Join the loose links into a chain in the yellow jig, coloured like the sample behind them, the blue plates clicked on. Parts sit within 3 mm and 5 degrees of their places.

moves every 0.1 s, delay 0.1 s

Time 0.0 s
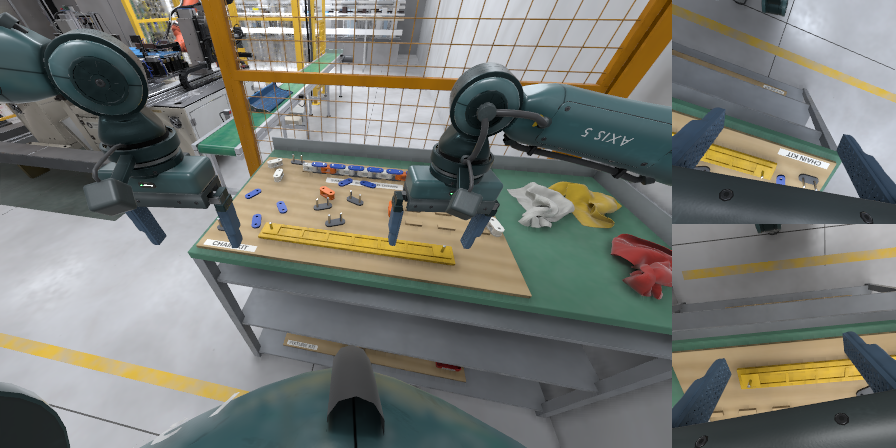C542 R539573318500600500400500506110e608530289 L449565313500600500400500506110e388496270 E503543

hold
R500503500 L500503500
R500509500e500509500 L500509500e500509500
R500517500e500518500 L500518500e500518500
R500523500e500522500 L500524500e500522500
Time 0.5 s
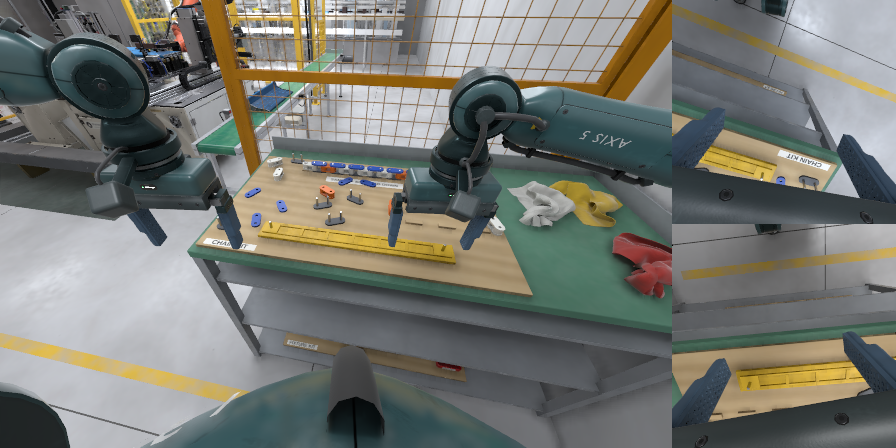C542 R539574318500600500400500506110e608529289 L449566313500600500400500506110e388495271 E503543

R500526500e500524500 L500526500e500522501
R500523500e500522500 L500522500e500521501
R500520500e500520500 L500520500e500520500
R500517500e500518500 L500517500e500520499
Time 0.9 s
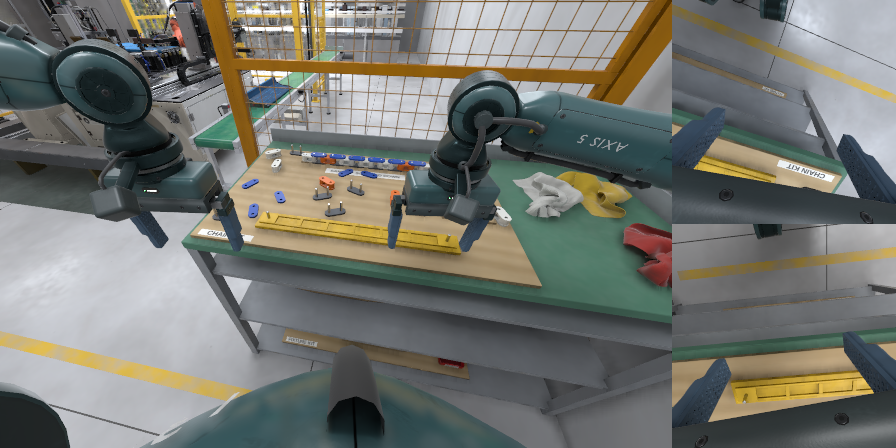C542 R539575318500600500400500506110e608529289 L449567313500600500400500506110e388495271 E503543

R500512500e499515500 L500511500e500517498
hold
hold
hold
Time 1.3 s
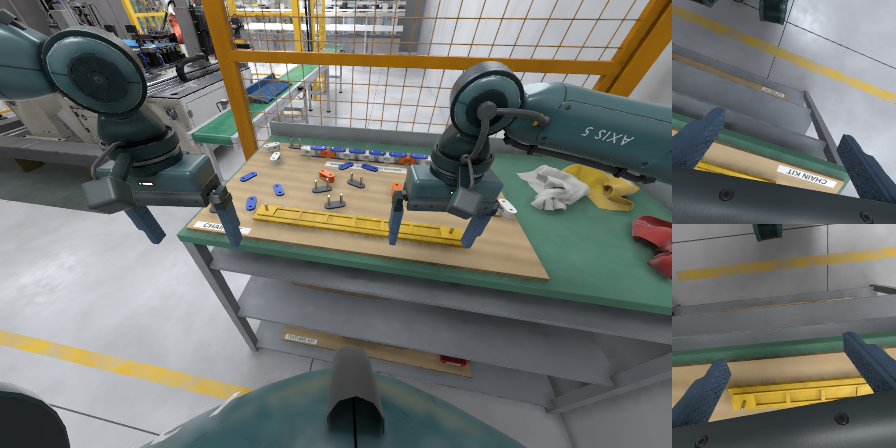C542 R539573318500600500400500506110e608530289 L449565313500600500400500506110e388496270 E503543

hold
hold
R500500500 B501500498
B504500490
B508501479
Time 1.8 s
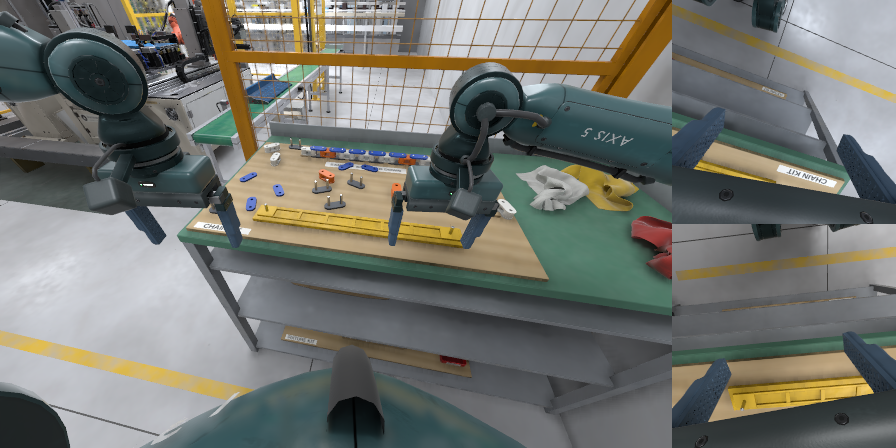C542 R539573318500600500400500506110e608530289 L449565313500600501400500506110e388496270 E503543

B513501467
B518501456
B521502446
B524502438
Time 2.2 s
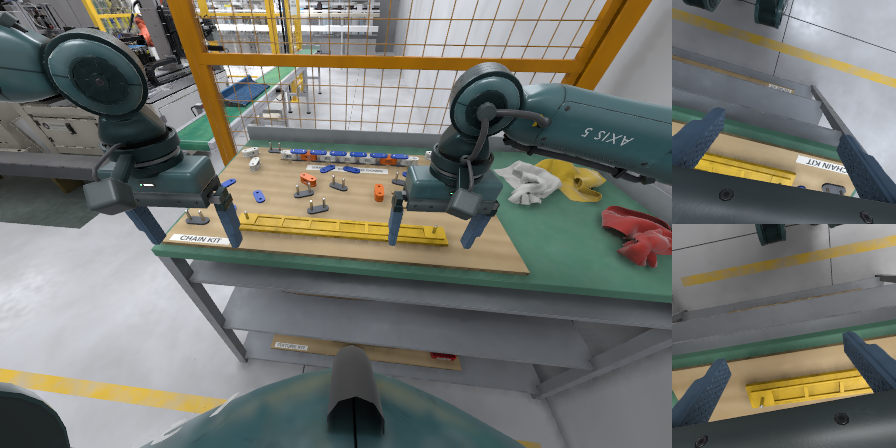C542 R539573318500600500400500506110e608530289 L449565313500600501400500506110e388496271 E503543

B527501432
B529501427
B529501425
B530501424
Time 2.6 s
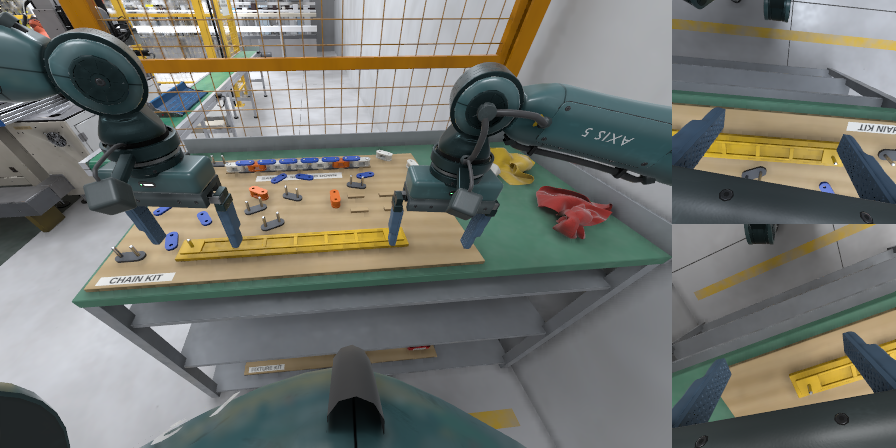C542 R539573318500600500400500506110e608530289 L449565313500600500400500506110e388496270 E503543

B530501425
B528502428
B526502433
B524501439
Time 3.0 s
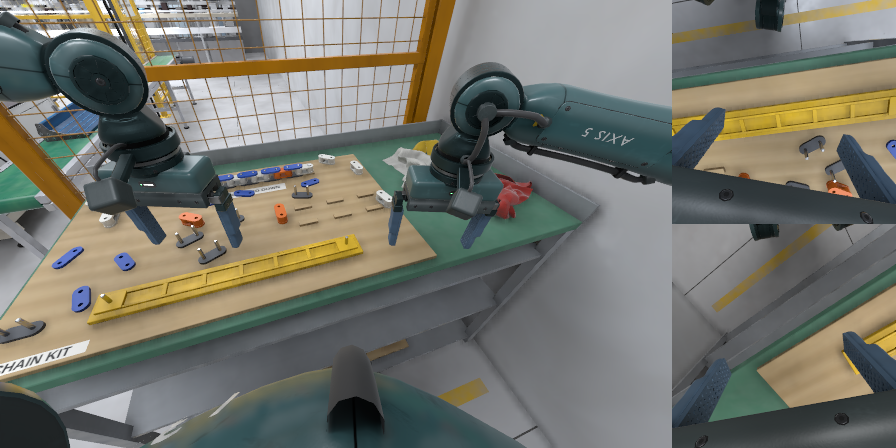C542 R539573318500600500400500506110e608530289 L449565313500600500400500506110e388496270 E503543

B521501447
B516501458
B512501468
B508501480
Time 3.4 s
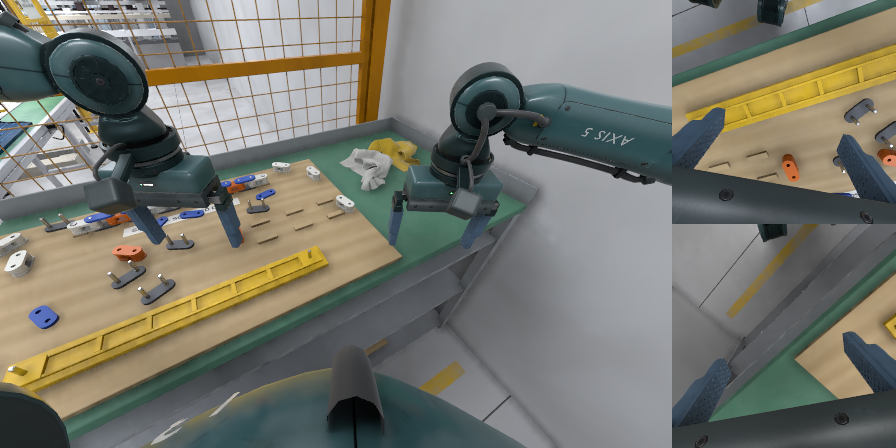C542 R539573318500600500400499506110e608530289 L449565313500600500400500506110e388496270 E503543

B503500491
hold
hold
hold
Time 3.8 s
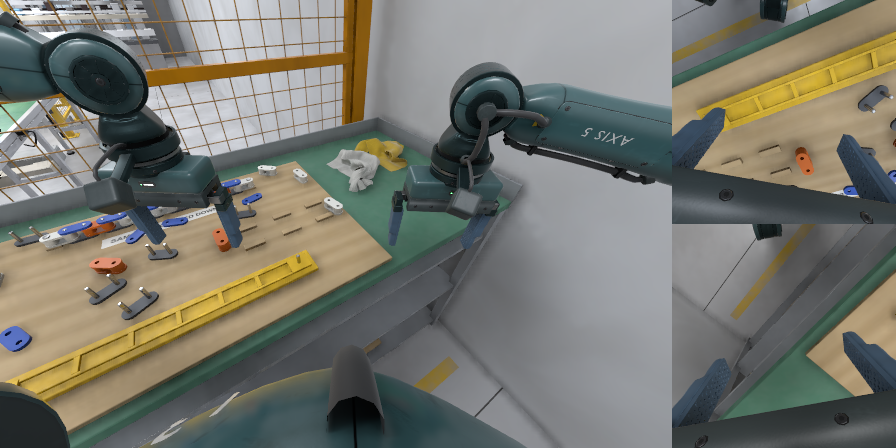C542 R539573318500600500400500506110e608530289 L449565313500600500400500506110e388496270 E503543

hold
hold
hold
E507500
E528501
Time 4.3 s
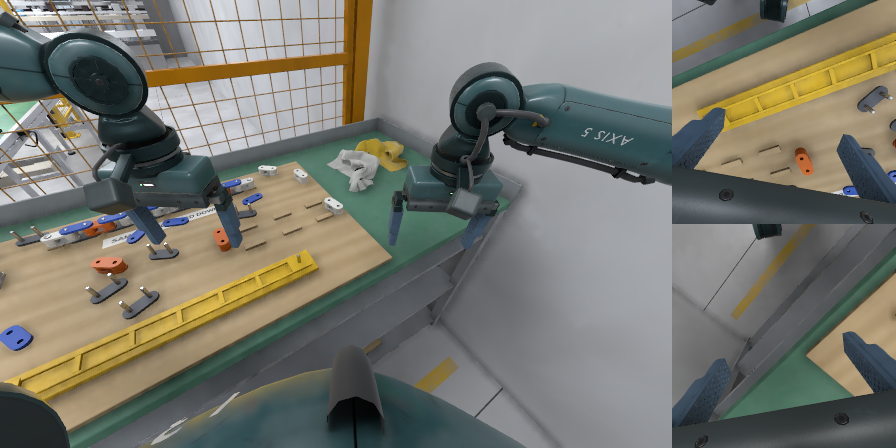C542 R539573318500600500400500506110e608530289 L449565313500600501400500506110e388496270 E503543

E561502
E594503
E618503
E626503
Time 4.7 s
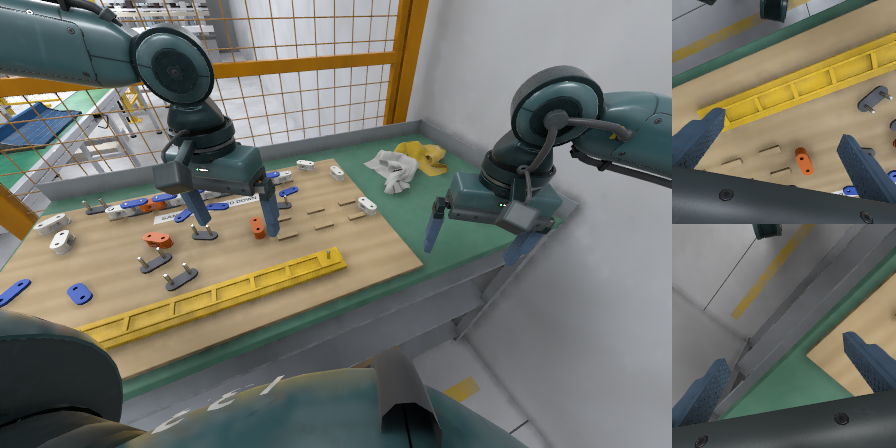C543 R556573308500600500404500527110e618529265 L468565322500600500404500527110e400496293 E515543

E616503
E591503
E556502
hold
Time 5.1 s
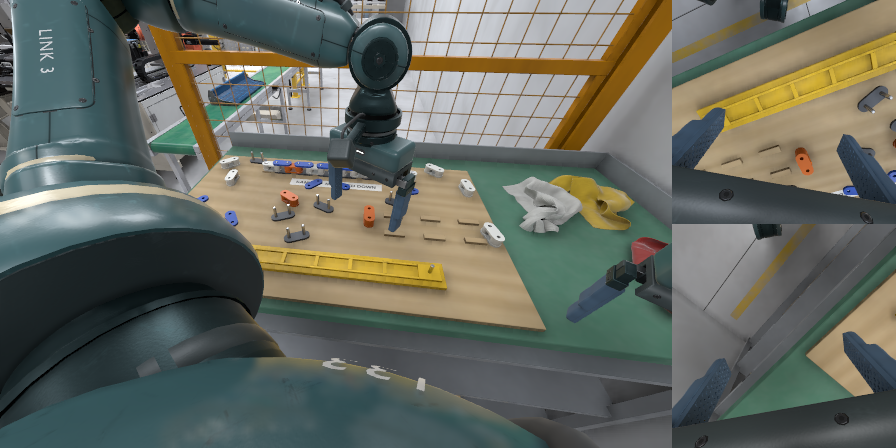C543 R588573270500600500429500570110e621529203 L517565326500600500429500571110e444495334 E545544

hold
hold
hold
hold
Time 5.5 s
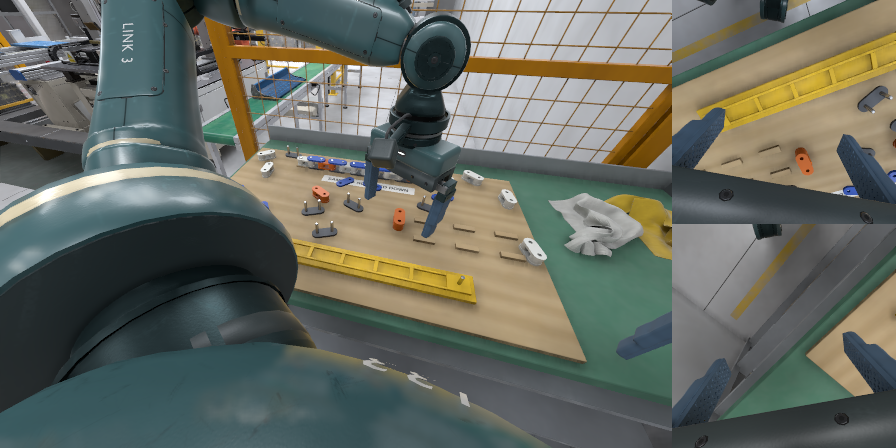C544 R591573262500600500436500577110e618529192 L526565324501600500436500577110e454495339 E550544

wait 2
L500500501
L499499504501499500500
L497498508501497500500
L495496511502495499500e491498497
L493495514503494499500e489497495
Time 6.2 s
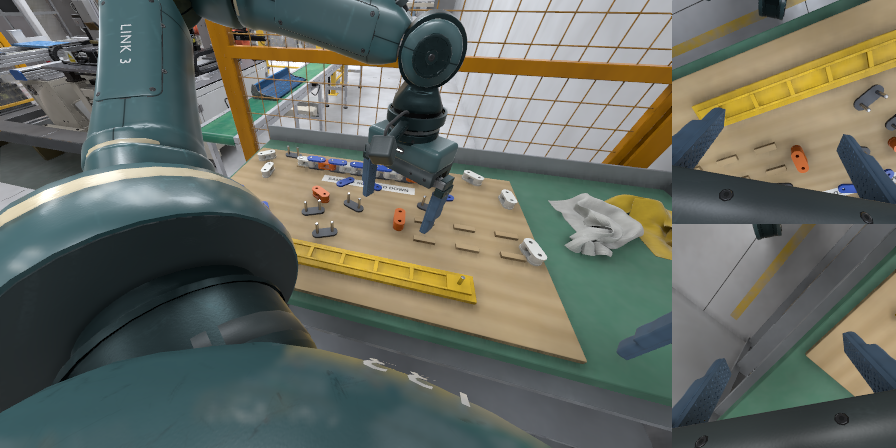C544 R591573262500600500436500577110e618529192 L525564327501600501434499575110e453495339 E550544

L491495518503493499500e487498494
L489494522503491499500e484499494
L486492524504490499500e482499493
L484492525504489499500e481500493
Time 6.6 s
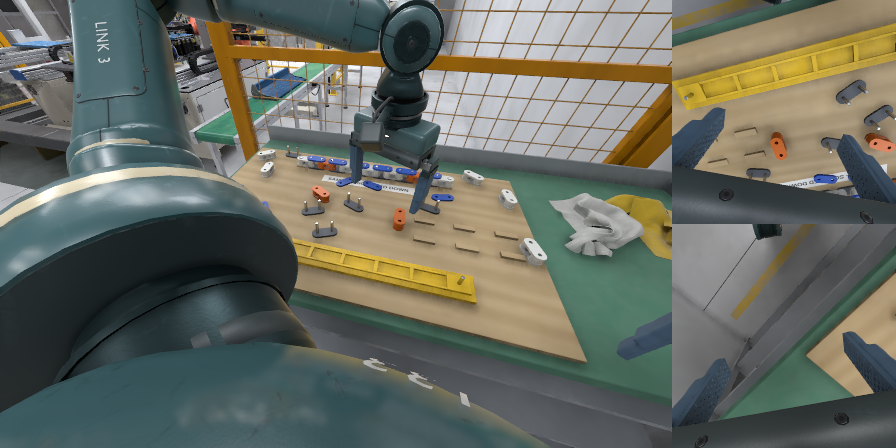C544 R591573262500600500436500577110e618529192 L521562335502600506425498566110e447495337 E550544

L482492526504488498500e479502492
L479492528503487498500e477503491
L476493528503486498500e476505491
L474494527503486498500e476508491
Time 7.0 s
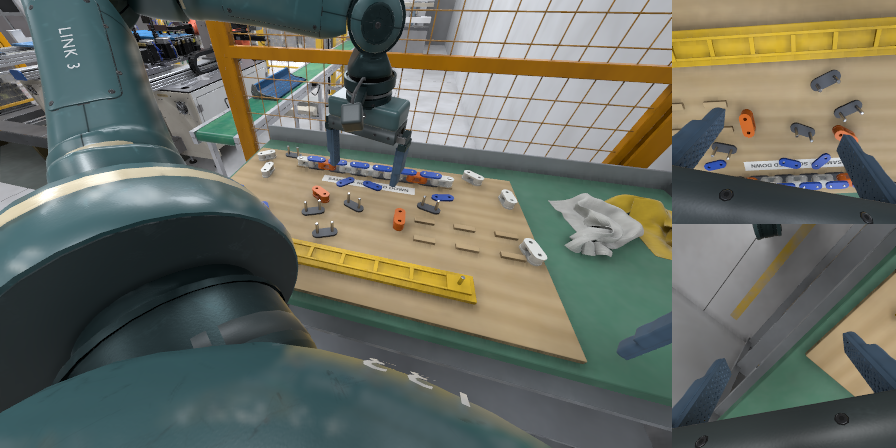C544 R591573262500600500436500577110e618529192 L512558347504599511414497551110e437496334 E550544

L473495527502486497500e476510491
L471498526501485497500e476512492
L471501523500485497500e477514492
L471503521500486497500
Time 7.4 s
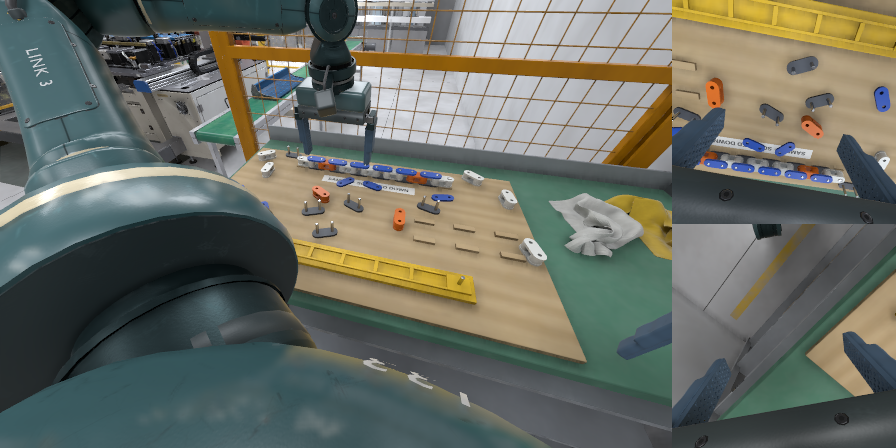C544 R591573262500600500436500577110e618529192 L500557359506599514405501531110e426501330 E550544

L471506520499486497500
L474509517498487497500e482520496
L476512515497488498500e484523498
L479514512497489498500e487524499
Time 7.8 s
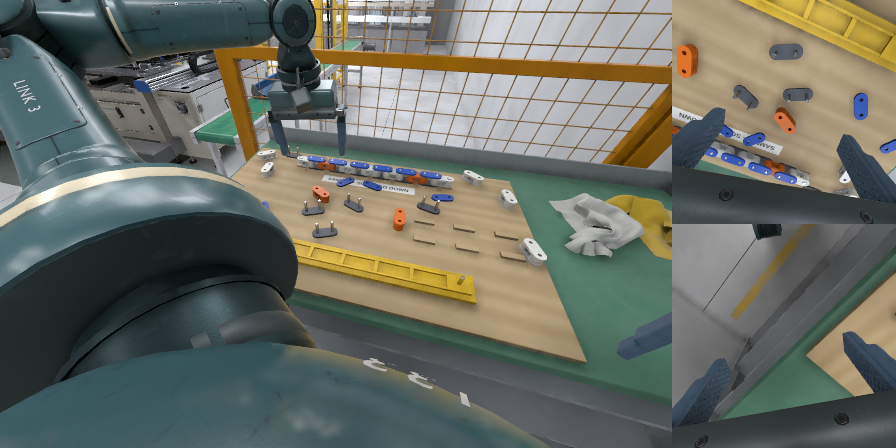C544 R591573262500600500436500577110e618529192 L488560367508599513401507510110e417509327 E550544

L483516510496490498500e490523500
L486518509496491499500e493525503
L490519508496492499500e495525504
L493519506496493499500e498524505
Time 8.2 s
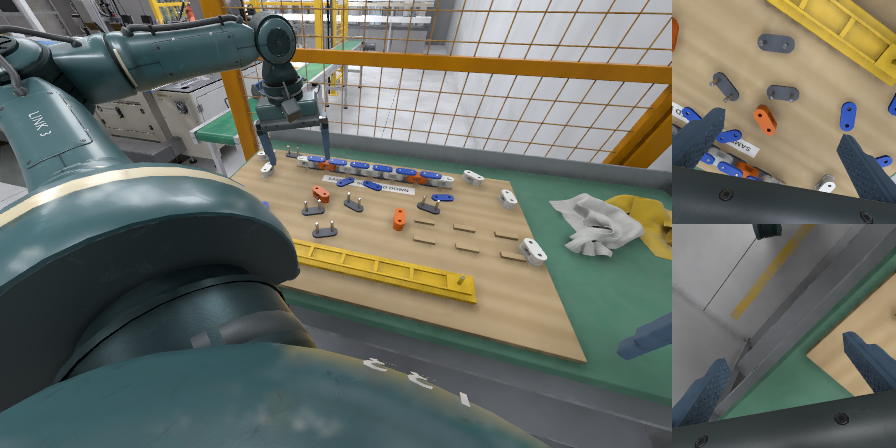C544 R591573262500600500436500577110e618529192 L481567371510599508401510495110e412520327 E550544

L496518505496495500500e500522506
L499517504496496500500e503518507
L502516504497497501500e504518508
L503514504498497502500e506517509
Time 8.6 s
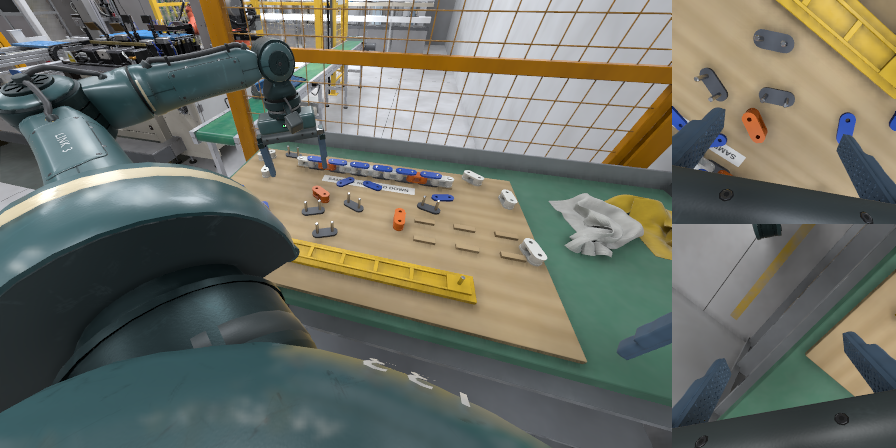C544 R591572262500600500436500577110e618529192 L479575374510599502401510487110e412529330 E550544

L504512504498498502500e507513509
L505511503498499502500e507511509
L505509503499499502500e508508509
L505508504499499502500e508505508
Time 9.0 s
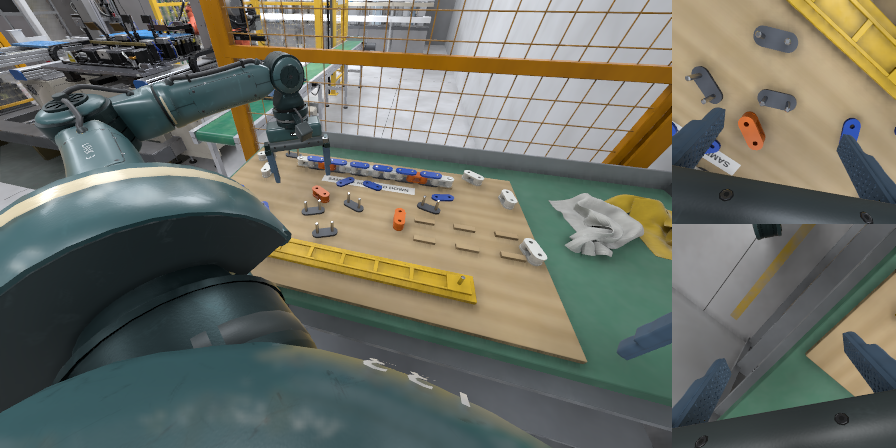C544 R591572262500600500436500577110e618529192 L481580375507600500402507484110e415535334 E550544

L505506504499499502500e508504508
L505505503500500503500e507503506
L504504502501500503500e506502505
L503502503e505502504
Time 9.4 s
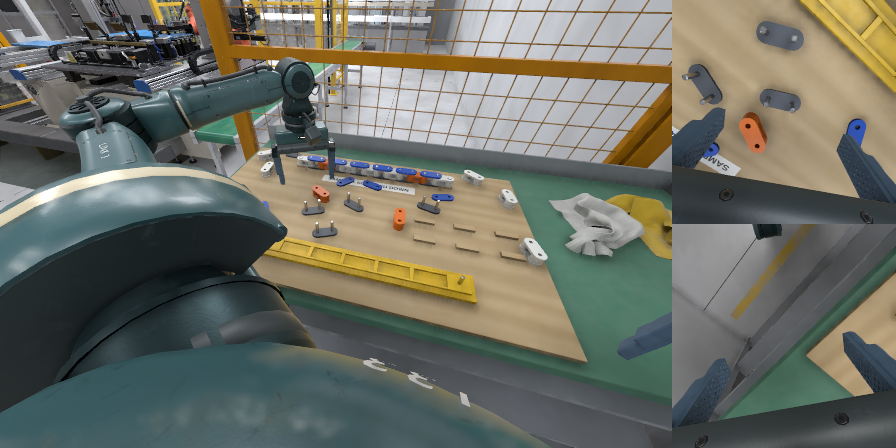C544 R591572262500600500436500577110e618529192 L484583377503600499401503483110e419537337 E550544

L502501503500500502500
L502501502500500502500
L502501501
L501501501501500501500
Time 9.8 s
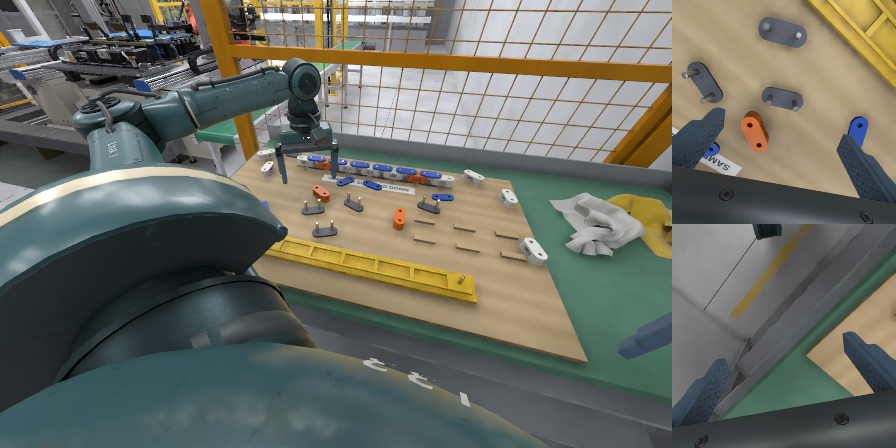C544 R591572262500600500436500577110e618529192 L485583378500600499402500483110e421538339 E550544

hold
L500500500500500500500
hold
hold
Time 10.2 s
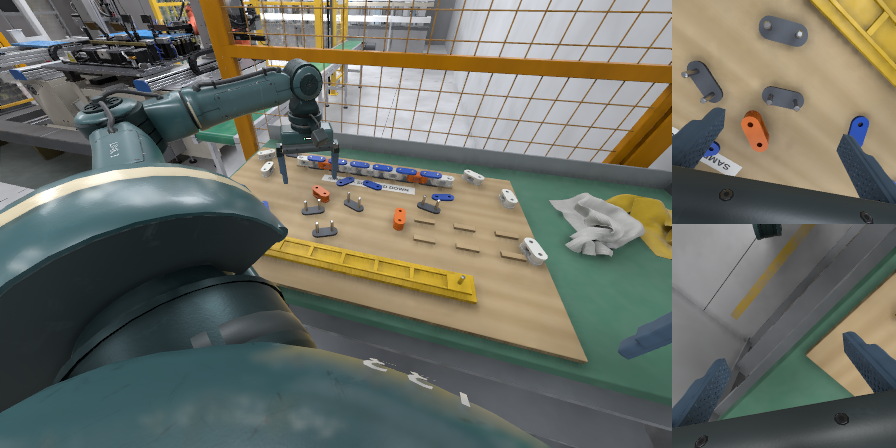C544 R591572262500600500436500577110e618529192 L485583378500600500402500483110e421538339 E550544

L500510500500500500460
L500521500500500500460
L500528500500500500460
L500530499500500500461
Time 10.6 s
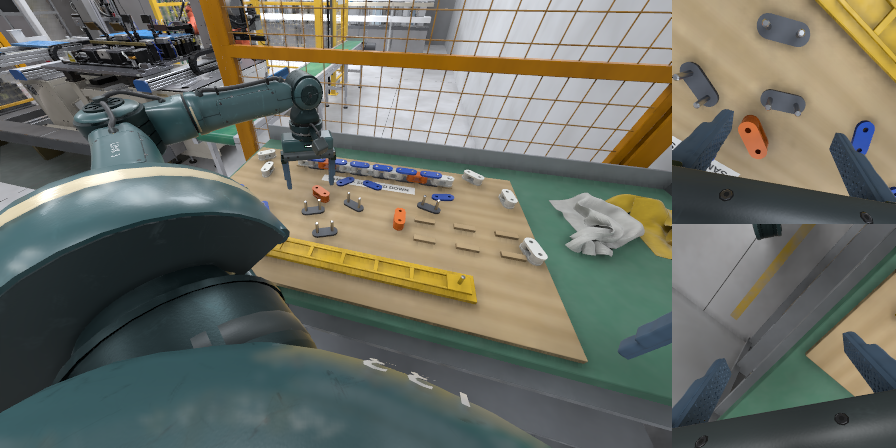C544 R591572262500600500436500577110e618529192 L485589378500600500402500483090e421538339 E550544

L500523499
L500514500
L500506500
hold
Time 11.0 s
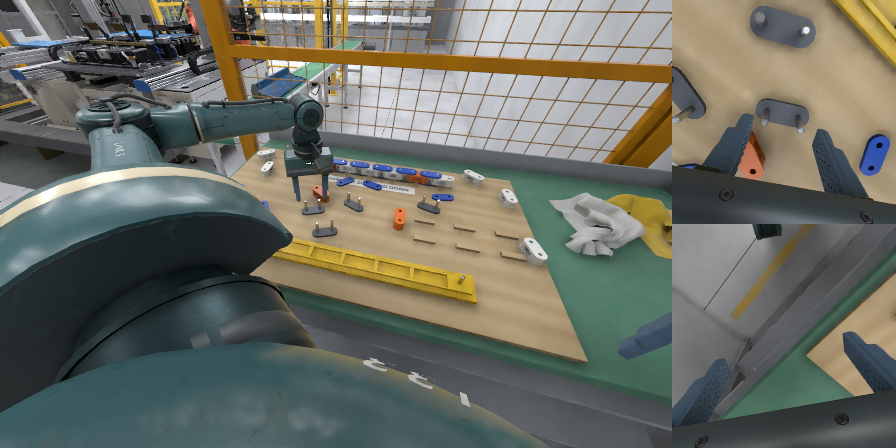C544 R591572262500600500436500577110e618529192 L485598378500600500402500483056e421539339 E550544

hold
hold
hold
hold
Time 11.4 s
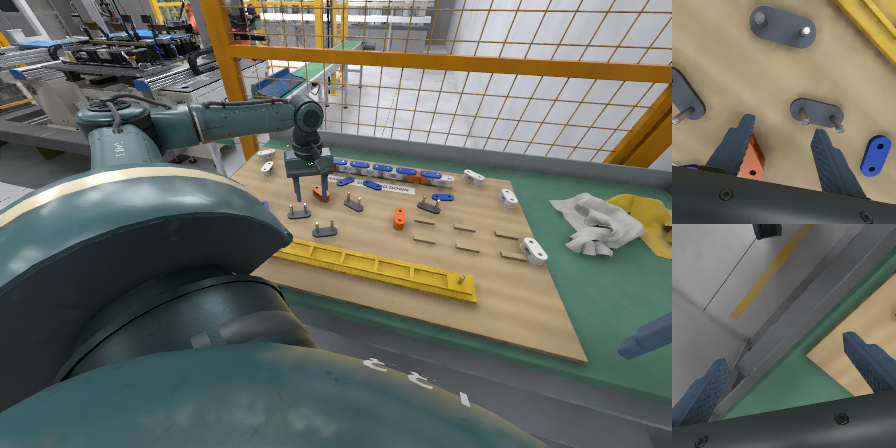C544 R591572262500600500436500577110e618529192 L485598378500600500402500483056e421539339 E550544

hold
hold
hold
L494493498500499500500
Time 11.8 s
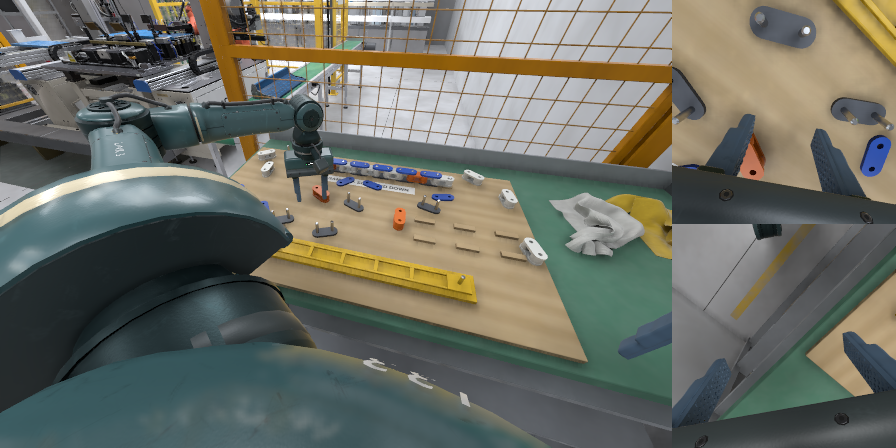C544 R591572262500600500436500577110e618529192 L485598378500600500402500483056e421539339 E550544

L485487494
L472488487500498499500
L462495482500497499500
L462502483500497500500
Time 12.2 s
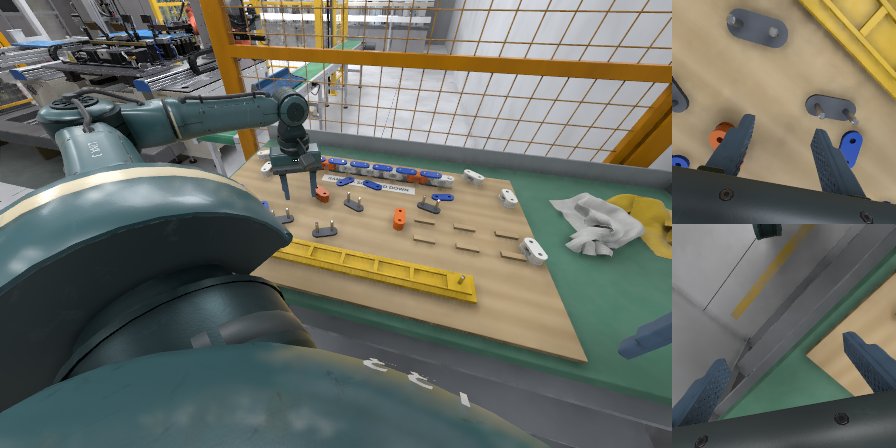C544 R591572262500600500436500577110e618529192 L476594374501600500402501480056e415536334 E550544

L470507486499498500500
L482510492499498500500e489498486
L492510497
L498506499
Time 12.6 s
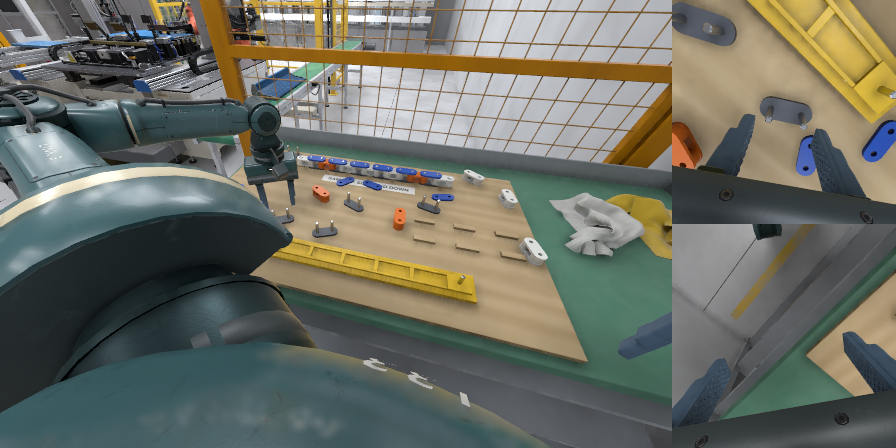C544 R591572262500600500436500577110e618529192 L465597369501600500403501477056e406532323 E550544

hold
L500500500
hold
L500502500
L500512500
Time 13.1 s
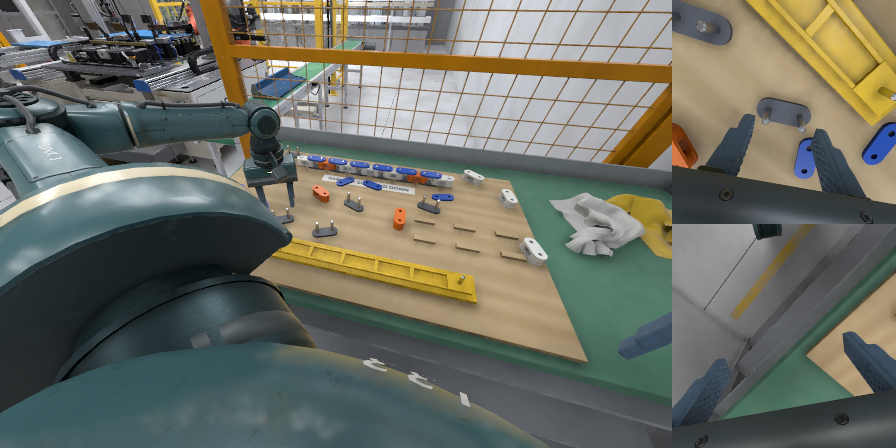C544 R591572262500600500436500577110e618529192 L464598369501600500403501477056e406532323 E550544

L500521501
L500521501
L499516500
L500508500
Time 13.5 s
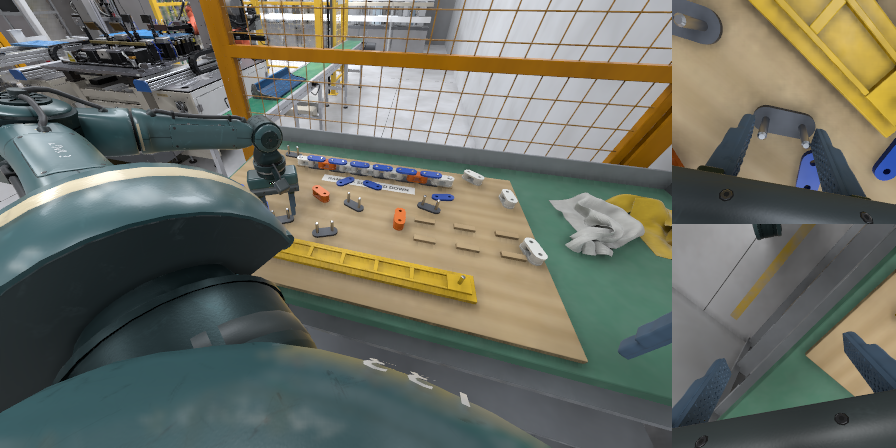C544 R591572262500600500436500577110e618529192 L464606369500600500403500477056e407532324 E550544

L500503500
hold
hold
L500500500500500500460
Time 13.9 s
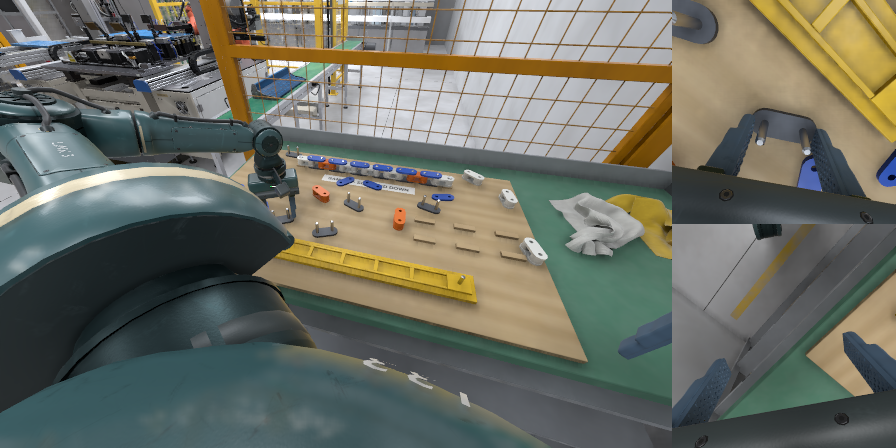C544 R591572262500600500436500577110e618529192 L464608369501600500403500477056e407532325 E550544

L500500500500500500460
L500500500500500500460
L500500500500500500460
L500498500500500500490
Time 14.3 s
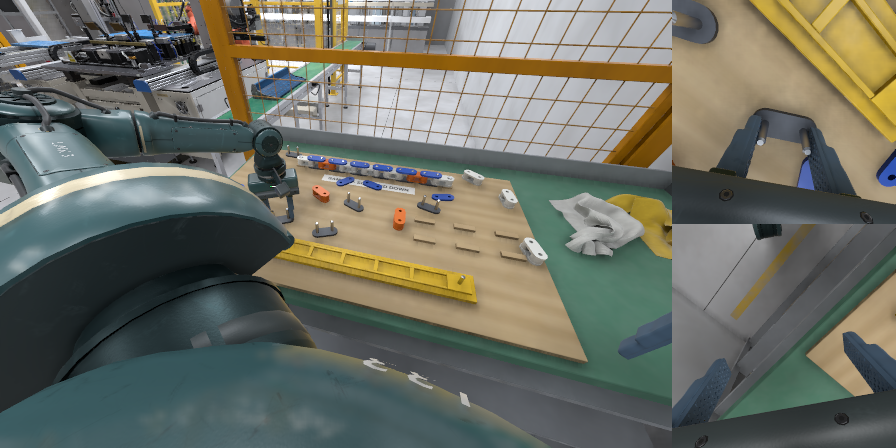C544 R591572262500600500436500577110e618529192 L464608369501600500403501477045e407532325 E550544

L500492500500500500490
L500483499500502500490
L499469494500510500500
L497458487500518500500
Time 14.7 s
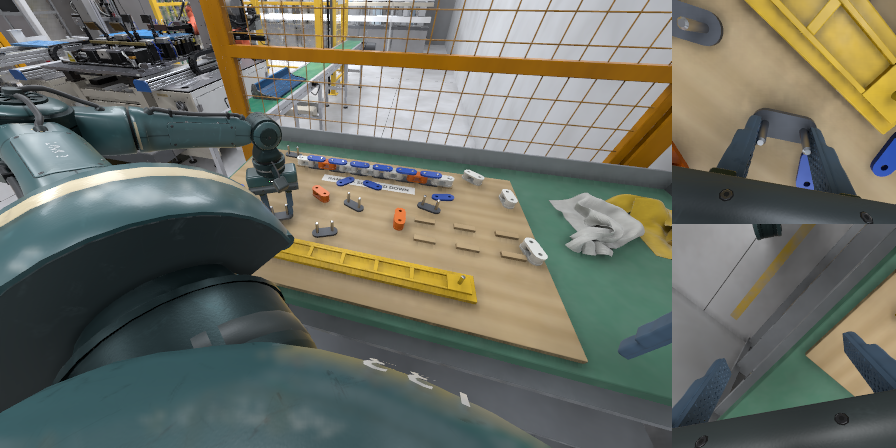C544 R591572262500600500436500577110e618529192 L464602369501600500402501480045e407532324 E550544

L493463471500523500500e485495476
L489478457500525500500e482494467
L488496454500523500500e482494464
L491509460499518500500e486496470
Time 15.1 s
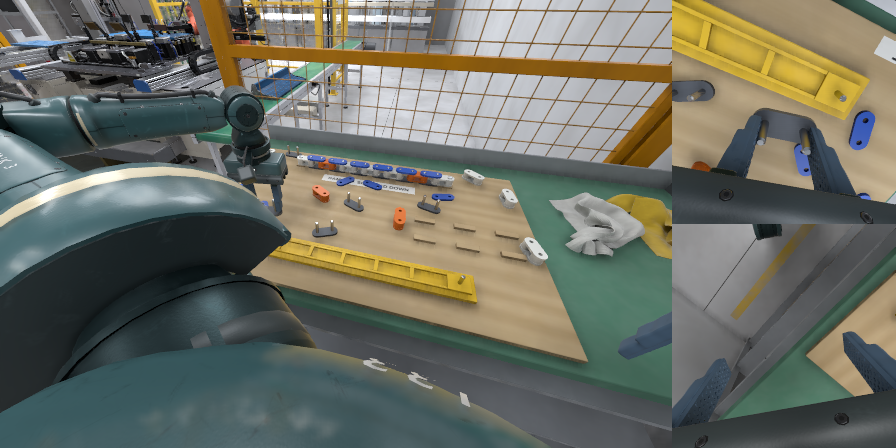C544 R591572262500600500436500577110e618529192 L461589355501600501401500514045e400529313 E550544

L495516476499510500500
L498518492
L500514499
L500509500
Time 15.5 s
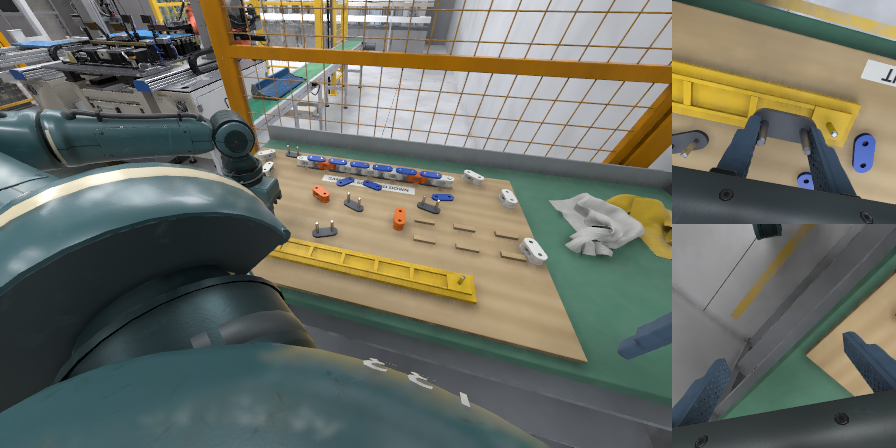C544 R591572262500600500436500577110e618529192 L459596346500600500404500527045e396528305 E550544

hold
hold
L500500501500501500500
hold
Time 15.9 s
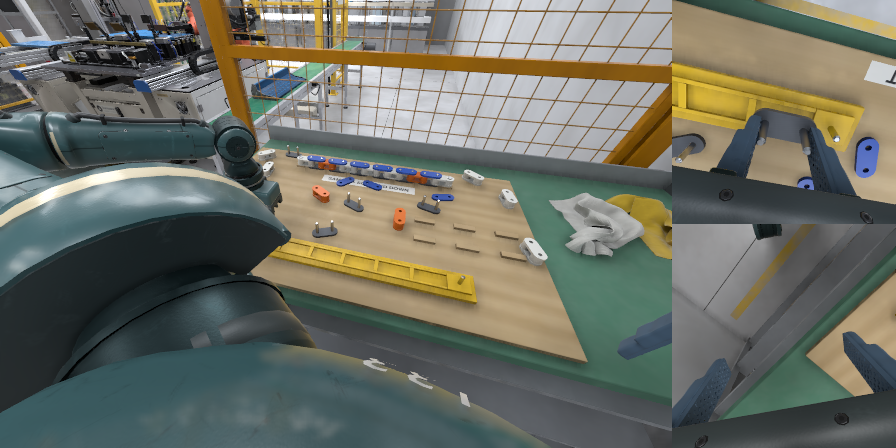C544 R591572262500600500436500577110e618529192 L459598346500600500404500527045e397528306 E550544

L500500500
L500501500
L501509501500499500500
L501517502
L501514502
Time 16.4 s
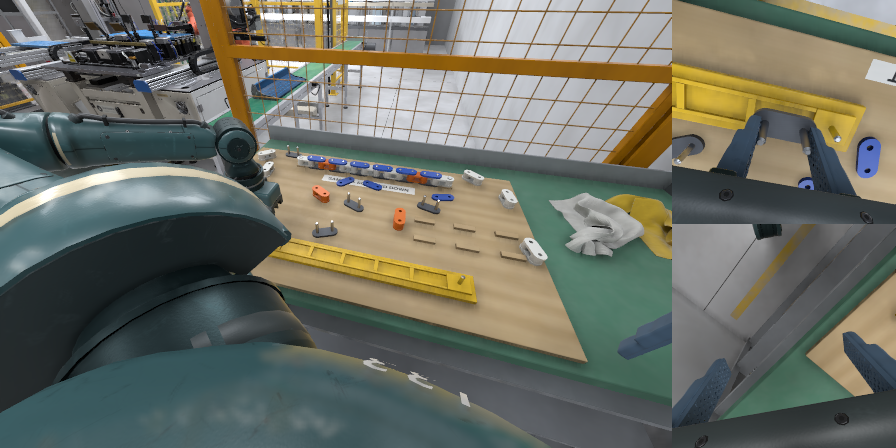C544 R591572262500600500436500577110e618529192 L459599347500600500404500527045e397528307 E550544

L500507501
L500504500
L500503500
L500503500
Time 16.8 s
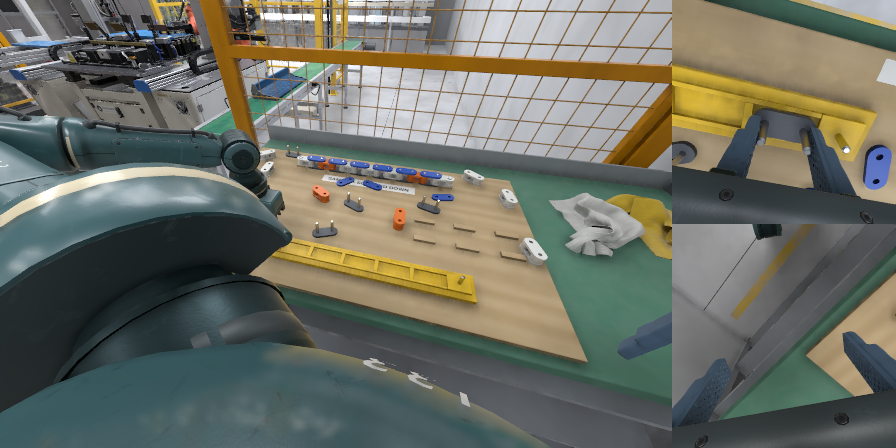C544 R591572262500600500436500577110e618529192 L459604347500600500404500527045e398528308 E550544

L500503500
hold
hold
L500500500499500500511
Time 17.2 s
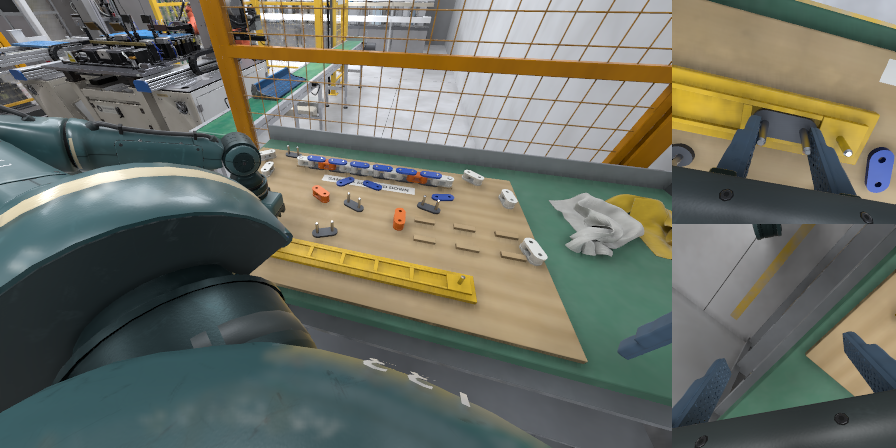C544 R591572262500600500436500577110e618529192 L459605347500600500404500527045e398528309 E550544

hold
L500500500500500500500
hold
L500499500
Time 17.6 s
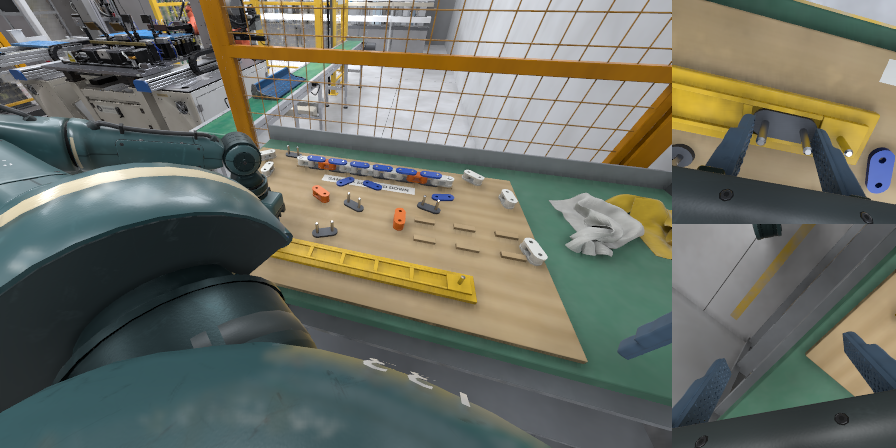C544 R591572262500600500436500577110e618529192 L459605347500600500404500527056e398528309 E550544

L500494500
L500488500
L500479500e496503493
L496473501
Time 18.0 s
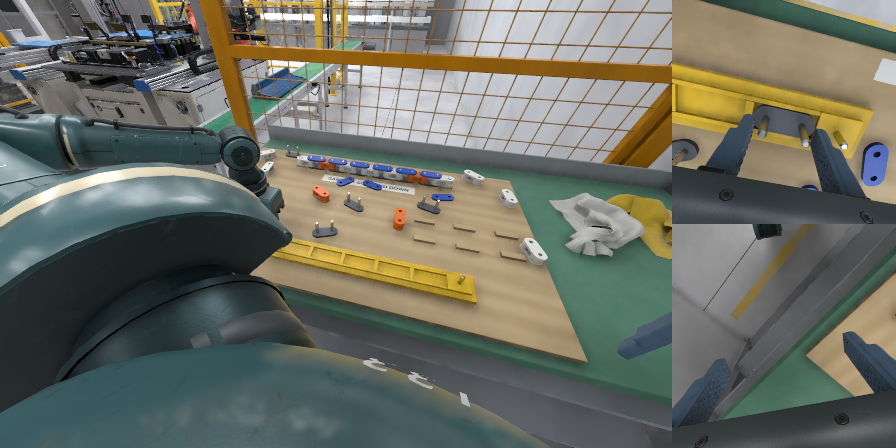C544 R591572262500600500436500577110e618529192 L459601347500600500404500526056e398528308 E550544

L474477506
L451485512
L439494514500499500500e490496463
L436500515e493500469
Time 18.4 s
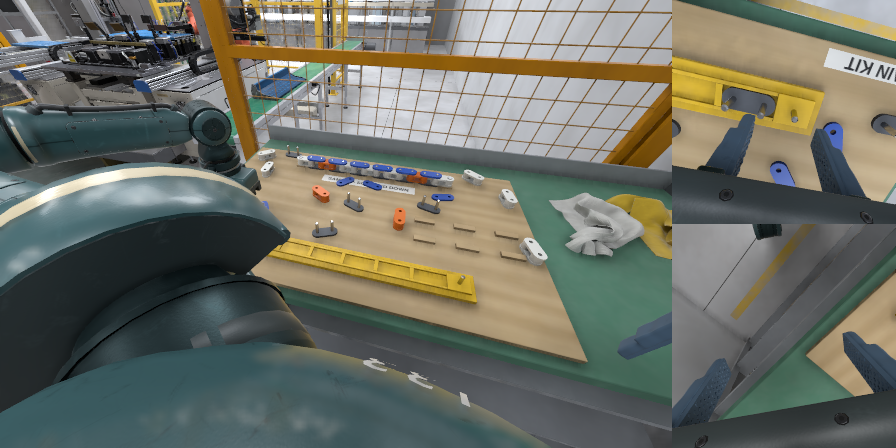C544 R591572262500600500436500577110e618529192 L444592351501600500404501526056e394526298 E550544

L439502515e496502479
L442503514
L450506511501500501500
L462509509
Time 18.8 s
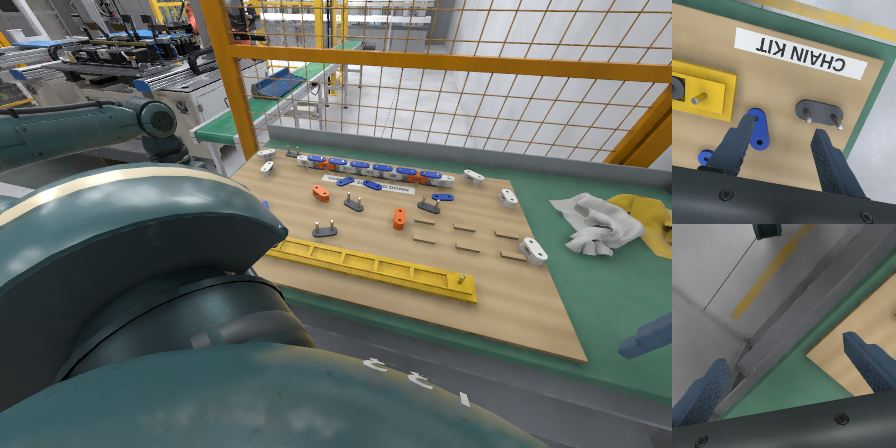C544 R591572262500600500436500577110e618529192 L418593357501600500403501526056e392527288 E550544

L477511506
L489510503
L496506501500499501500
hold
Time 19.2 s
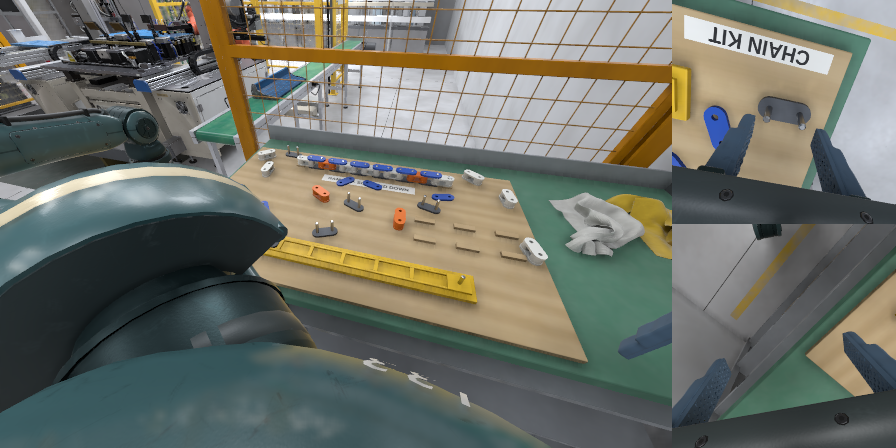C544 R591572262500600500436500577110e618529192 L409597359501600500403501526056e392528287 E550544

hold
hold
L501513500
L501524501
L500524501
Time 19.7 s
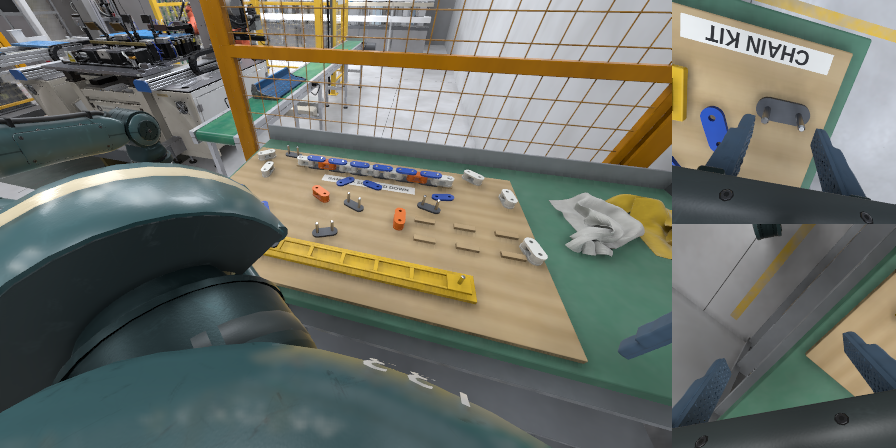C544 R591572262500600500436500577110e618529192 L409600359500600500403500525056e392528288 E550544

L500518500e499508501
L501509500
L500502500
hold
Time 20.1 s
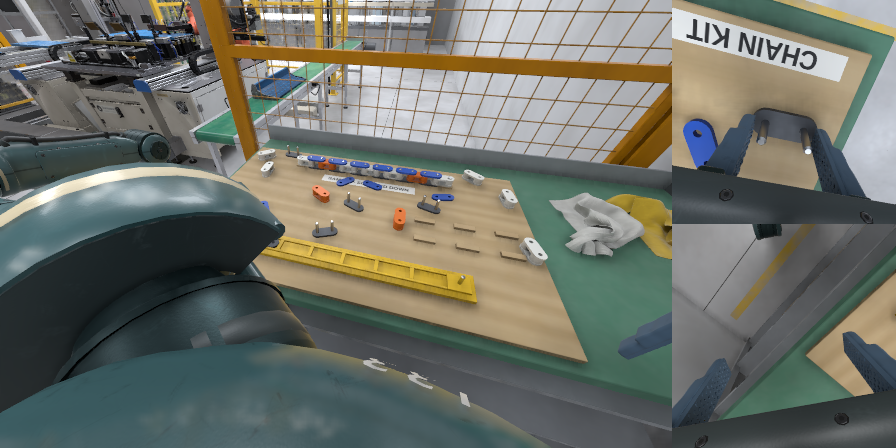C544 R591572262500600500436500577110e618529192 L410608359500600500403500525056e392531289 E550544

hold
L500500500500500500460
L500500500500500500460
L500500500500500500460
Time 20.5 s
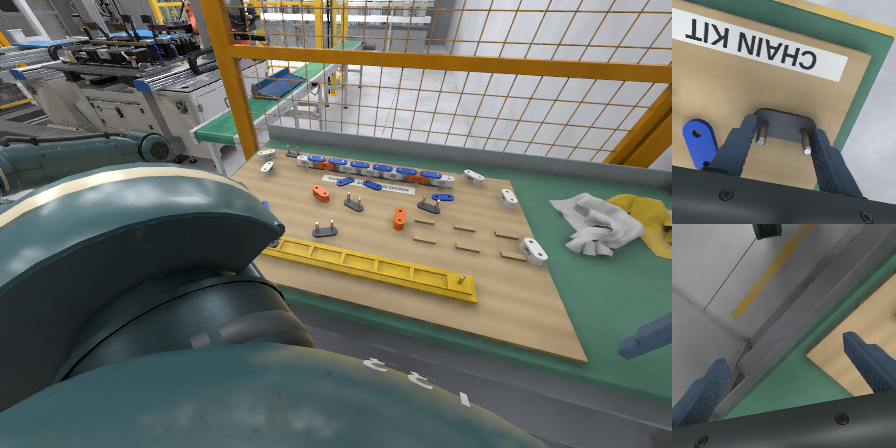C544 R591572262500600500436500577110e618529192 L409608359500600500403500525048e392531289 E550544

L500500500500500500460
L500499500500500500490
L500493500500500500490
L501484500500500500490
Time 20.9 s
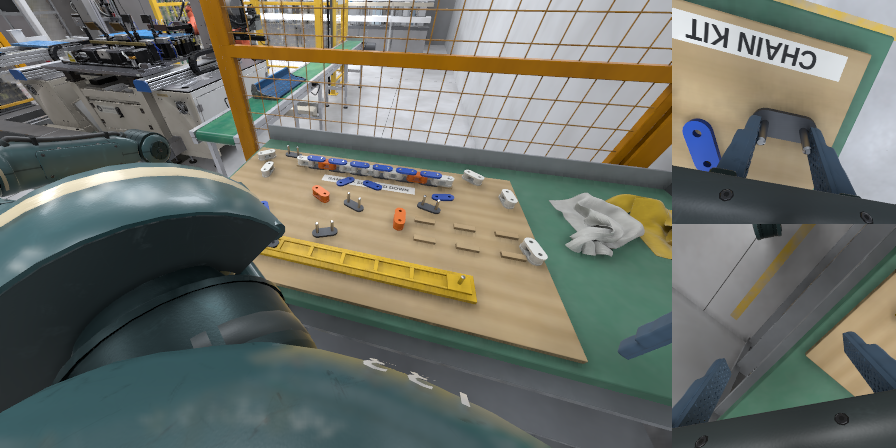C544 R591572262500600500436500577110e618529192 L409607359500600500403500525045e392531289 E550544

L506470498
L514460496
L530464493
L545476489
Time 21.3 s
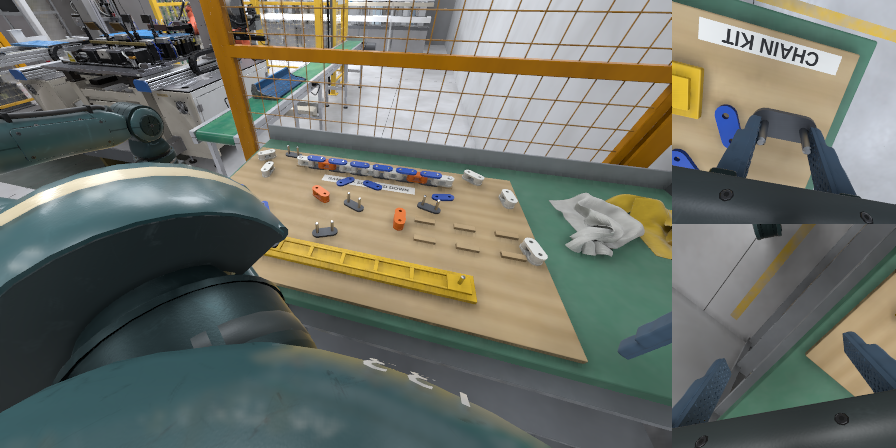C544 R591572262500600500436500577110e618529192 L414593358500600500403500525045e392527287 E550544

L553488487e501499508
L557496485500501499500
L558500485
L558500485
